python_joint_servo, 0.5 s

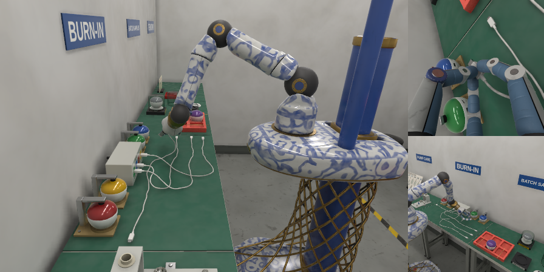R joints 27 59 25 109 70 -67 154, 542 -236 79, 25 -77 -58, -17 56 -81, 6, tips 0 -6 141, 13 2 145, -13 2 145. Torso joints 581. Base. Camera 441 946 535, -5 -93 -37, -100 4 4
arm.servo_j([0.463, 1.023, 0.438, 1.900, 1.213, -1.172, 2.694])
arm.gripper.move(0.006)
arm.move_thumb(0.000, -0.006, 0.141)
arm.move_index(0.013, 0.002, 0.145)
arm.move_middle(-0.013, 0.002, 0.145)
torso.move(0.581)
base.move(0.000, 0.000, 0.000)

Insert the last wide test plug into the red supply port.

arm.servo_j([0.426, 0.972, 0.442, 2.144, 0.888, -1.161, 2.796])
arm.gripper.move(0.000)
arm.move_index(0.000, 0.000, 0.138)
arm.move_middle(0.000, 0.000, 0.139)
